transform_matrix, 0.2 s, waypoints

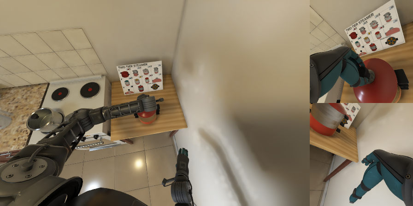R 267 -132 988, 16 -15 -98, 97 20 13, 96, tips 15 -12 123, 21 106 124, 4 106 125, -13 107 122. L 495 238 1063, -1 0 -100, -54 -84 0, 29, tips 15 -24 124, 24 -68 125, 7 -67 125, -10 -42 56. Base. Head 25 63. Camera 217 27 1750, 41 19 -89, 43 -90 0
right matrix: -0.180 0.970 0.162 0.267 0.968 0.204 -0.149 -0.132 -0.177 0.130 -0.976 0.988; gripper: 0.096; thumb: 0.015 -0.012 0.123; index: 0.021 0.106 0.124; middle: 0.004 0.106 0.125; ring: -0.013 0.107 0.122
left matrix: 0.841 -0.541 -0.009 0.495 -0.541 -0.841 0.000 0.238 -0.007 0.004 -1.000 1.063; gripper: 0.029; thumb: 0.015 -0.024 0.124; index: 0.024 -0.068 0.125; middle: 0.007 -0.067 0.125; ring: -0.010 -0.042 0.056
base: 0.000 0.000 0.000
head: 0.441 1.100

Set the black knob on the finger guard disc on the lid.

right matrix: -0.180 0.970 0.162 0.267 0.968 0.204 -0.148 -0.132 -0.177 0.130 -0.976 0.988
left matrix: 0.841 -0.541 -0.009 0.495 -0.541 -0.841 0.000 0.237 -0.008 0.005 -1.000 1.057; gripper: 0.014; thumb: 0.016 -0.036 0.122; index: 0.023 -0.061 0.123; middle: 0.006 -0.062 0.123; ring: -0.010 -0.042 0.057
